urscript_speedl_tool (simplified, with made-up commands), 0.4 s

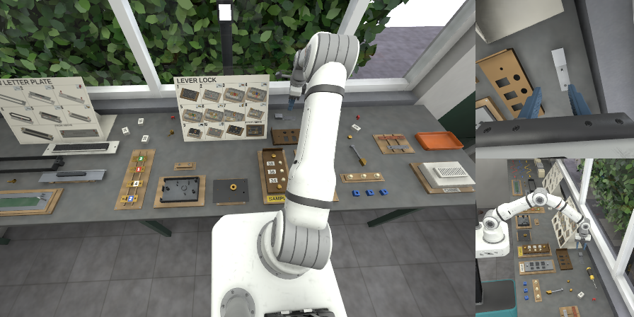R 265 628 727, 0 100 0, 22 0 98, 44. Base. Camera 742, 0 84 54, 100 0 0

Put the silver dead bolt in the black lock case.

speedl(in_tool([0.013, 0.056, 0.103, -0.01, 0.01, -0.31]), a=5)
rq_move(153)
set_base([0.000, 0.000, 0.000])
